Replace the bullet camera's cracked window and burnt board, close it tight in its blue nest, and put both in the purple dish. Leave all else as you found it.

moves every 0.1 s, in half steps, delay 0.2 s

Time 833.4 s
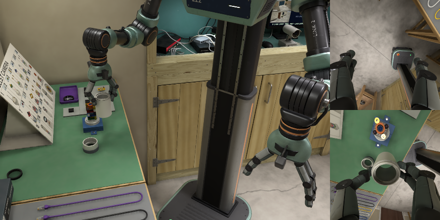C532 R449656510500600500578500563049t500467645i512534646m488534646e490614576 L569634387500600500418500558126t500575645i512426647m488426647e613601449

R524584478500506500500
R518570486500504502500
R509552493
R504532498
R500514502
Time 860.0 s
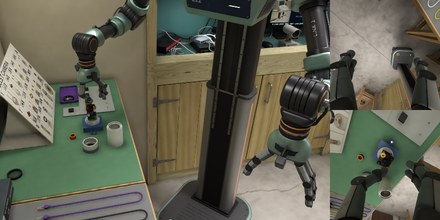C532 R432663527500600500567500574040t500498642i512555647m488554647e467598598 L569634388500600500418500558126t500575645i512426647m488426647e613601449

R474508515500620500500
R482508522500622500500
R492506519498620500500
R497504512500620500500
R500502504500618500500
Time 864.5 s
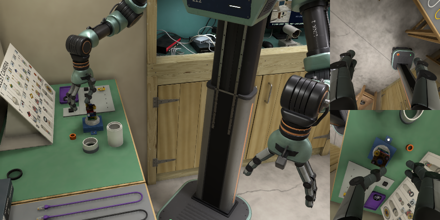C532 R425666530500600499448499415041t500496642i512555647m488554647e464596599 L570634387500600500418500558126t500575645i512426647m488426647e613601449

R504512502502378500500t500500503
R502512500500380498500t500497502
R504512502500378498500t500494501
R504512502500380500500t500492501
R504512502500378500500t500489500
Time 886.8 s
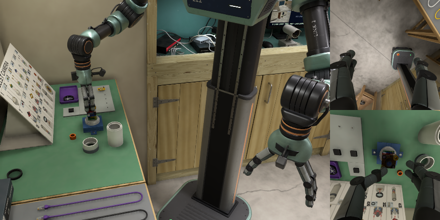C532 R426666531500600500557500418040t500497641i512555647m488554647e465596599 L570634388500600500418500558126t500575645i512426647m488426647e613601448

R501510506500378500500
R501510506500376500500t500494505
R502510504500378498500t500492505
R501512506500378498500t500489504
R501512506500380500500t500487504
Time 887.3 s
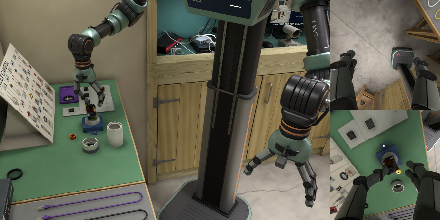C532 R426665531499600500600501509037t500500643i512555647m488554647e464595600 L570634388500600500418500558126t500575645i512426647m488426647e613601448

R501504506500406500500t500485503
R500492504500450500500t500484504
R498488502500482500500
R500490502t500497501
Rt500509498
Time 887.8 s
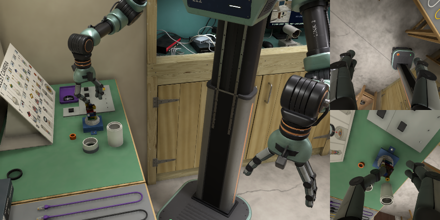C532 R426665532500600500567500574050t500487645i512555647m488554647e463594602 L569634388500600500418500558126t500575645i512426647m488426647e613601448

Rt500512497
Rt500510497
Rt500506498
hold
hold
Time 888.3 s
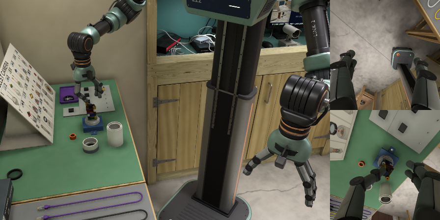C532 R426664532500600500567500575041t500496643i512555647m488554647e463593602 L569633388500600500418500558126t500575645i512426647m488426647e613601449

hold
hold
hold
hold
hold
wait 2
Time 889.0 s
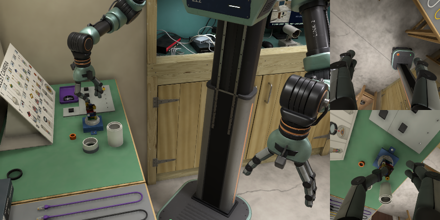C532 R426664532500600500567500575039t500498642i512555647m488554647e463593602 L569634388500600500418500558126t500575645i512426647m488426647e613601449

hold
R502500500500548500500
R504502498500596500500
R504502498500618500500
R502500498500620500500
R502498498500620500500
R500498498500622500500
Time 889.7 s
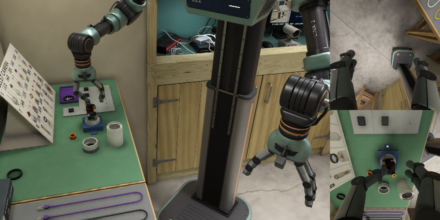C532 R426664532500600500598500520039t500498642i512555647m488554647e463594601 L569634388500600500418500558126t500575645i512426647m488426647e613601449

R500498500500622500500
R500500500500622500500
R500500500500622500500
R498498500500622500500
R498498500500622500500
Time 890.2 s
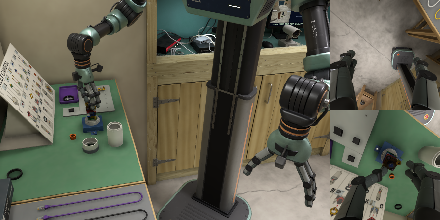C532 R426665531500600500556500417039t500498642i512555647m488554647e464595600 L569634388500600500418500558126t500575645i512426647m488426647e613601449

R498498500500620500500
R498498502500620500500
R498498504500622500500
R498498504500622502500
R500498504500622502500
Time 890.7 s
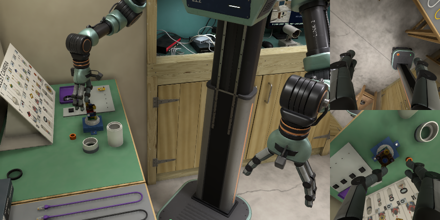C532 R425665531501600500454501411039t500498642i512555647m488554647e463595600 L569634388500600500418500558126t500575645i512426647m488426647e613601449

R500498504500622500500
R502498504498622500500
R502498504500622500500
R502498504500622500500
R502498504500622500500
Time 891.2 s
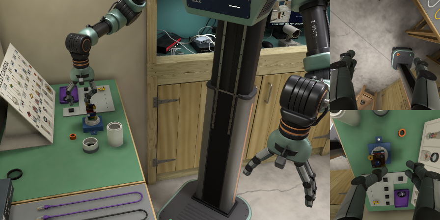C532 R425664531500600500400500499039t500498642i512555647m488554647e463594601 L569634388500600500418500558126t500575645i512426647m488426647e613601449

R504498504500620500500
R506498505500620500500
R504500504500614500500
R504508502500572500500
R502516502500530500500
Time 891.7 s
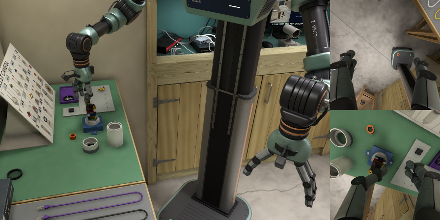C532 R425665532500600500450500587039t500498642i512555647m488554647e463593601 L569634388500600500418500558126t500575645i512426647m488426647e613601449

R502512500
R502508504500492502500
R500508504500458500500t500496502
R497508506500422500500t500493504
R496506504502400500500t500491505
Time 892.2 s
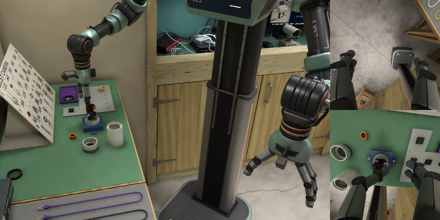C532 R426666532500600499453500588037t500501640i512555647m488554647e464595601 L570634387500600500418500558126t500575645i512426647m488426647e613601449

R496506504502398500500t500488507
R498508502500394500500t500487507
R500508502500396500500t500487507
R500510500500396500500t500487507
R500508500500402500500
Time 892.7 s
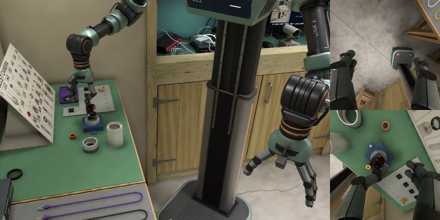C532 R425666531500600500402500519039t500498642i512555647m488554647e464595600 L570634388500600500418500558126t500575645i512426647m488426647e613601448

R502500502500436498500t500488506
R502490504t500490504
R499484514t500493502
R495482528500498500500t500500498
R494486536t500508496
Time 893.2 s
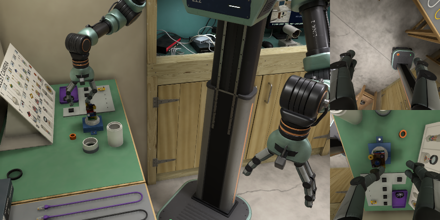C532 R424664532501600500404501473049t500488647i512555647m488554647e462593601 L569634387500600500418500558126t500575645i512426647m488426647e613601448

R494492536t500508496
R495496524t500507497
R497498510
hold
hold
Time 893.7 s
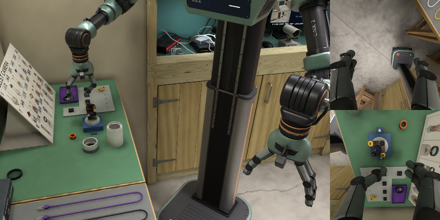C532 R423662538500600500404500472040t500497642i512555647m488554647e457584607 L569633388500600500418500558126t500575645i512426647m488426647e613601448

hold
hold
R506504501500498504500t500486502i500496500m500496500
R510510499497496508500t500474497i500488498m500488497
Rt500473490m500488497
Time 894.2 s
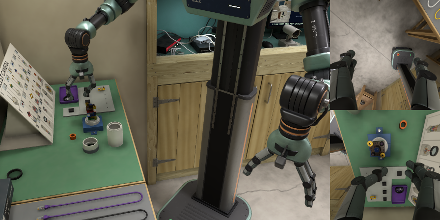C532 R423662538500600500404500472041t500496642i512554647m488554647e458585607 L569634388500600500418500558126t500575645i512426647m488426647e613601449

Rt500480487i500488492m500487491
Rt500492490i500486485m500486486
Rt500499495i500488487m500488488
Ri500489492m500489493
Ri500490497m500490497
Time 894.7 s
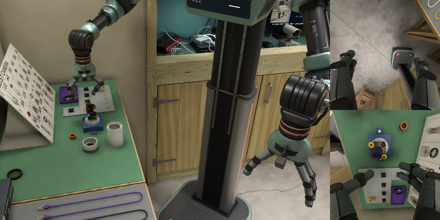C532 R424664538497600499404497471045t500469630i512532633m488531633e459585608 L569634388500600500418500558126t500575645i512426647m488426647e613601449

Rt500501500i500489499m500488499
Rt500504501i500488500m500489500
Rt500506501i500495500m500495500
Rt500509500i500495500m500496500
Rt500502499i500498499m500498499
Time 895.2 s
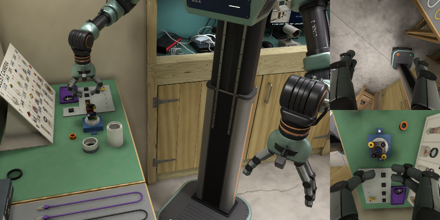C532 R424664538497600499404497471027t500474630i512518631m488517631e459585608 L569634388500600500418500558126t500575645i512426647m488426647e613601449

Rt500507495i500492496m500492496
Rt500503500i500499500m500499500
Rt500504501
Rt500501501i500500501m500500501
Rt500508496i500493497m500494497
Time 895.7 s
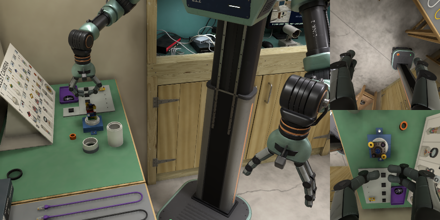C532 R424664538497600499404497471015t500481629i512514630m488514630e459585608 L569634388500600500418500558126t500575645i512426647m488426647e613601449

R502500500t500501500i500501500m500501500
R505508490m500503501
R510516479
R512522477i500502501
R510524481t500500501
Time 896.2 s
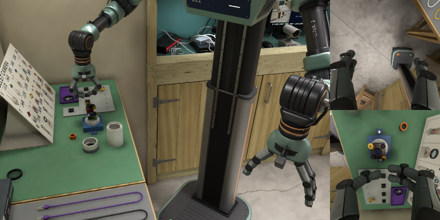C532 R425666536497600499404497471014t500484629i512515630m488515630e462590606 L569634388500600500418500558126t500575645i512426647m488426647e613601449

R507524491
R504522496
R502514502
hold
hold
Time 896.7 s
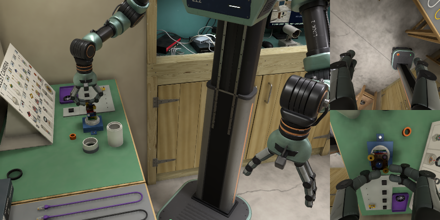C532 R426671533497600499404497471015t500483630i512515630m488516630e467596601 L569634387500600500418500558126t500575645i512426647m488426647e613601449

hold
Rt500505500i500495500m500495500
hold
Rt500505500i500495500
Rt500504500i500501500m500495500
Rt500499500i500501500m500495500
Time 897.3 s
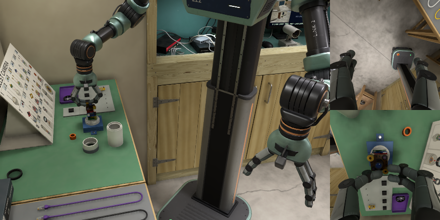C532 R426671533497600499404497471007t500488630i512512631m488511630e467597601 L569634388500600500418500558126t500575645i512426647m488426647e613601449

hold
Rm500495500
Rt500502499i500498499m500500499
Rt500505497i500496498m500499498
Rt500503500i500496500m500498500
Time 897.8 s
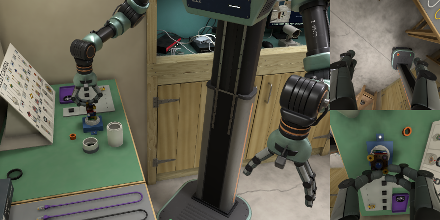C532 R426671533497600499404497471005t500487630i512513631m488506630e467597601 L569634388500600500418500558126t500575645i512426647m488426647e613601449

Rt500500501i500499500m500500501
Rt500501499i500498499m500499500
Rt500503497i500497497m500498498
Rt500504497
Ri500496498m500497499
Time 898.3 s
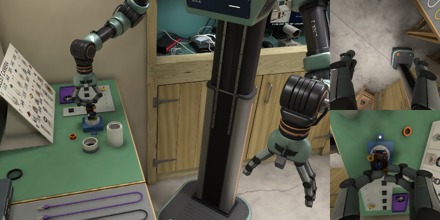C532 R426671533497600499404497471002t500489629i512512631m488505629e467597601 L569634388500600500418500558126t500575645i512426647m488426647e613601449

hold
R500498502500484500500
R498498502500460500500t500503499i500495498
R496498500500438500500
R496498500500426500500
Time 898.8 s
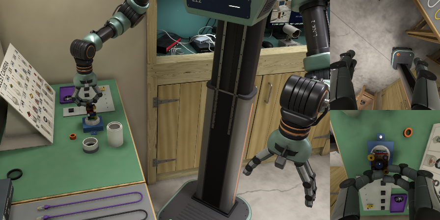C532 R426671533497600498409497459000t500490629i512512630m488502628e467596601 L569634388500600500418500558126t500575645i512426647m488426647e613601449

R498498500500422500500
R498498500500422500500
R498496500500438500500
R500492500500468500500
R502490500
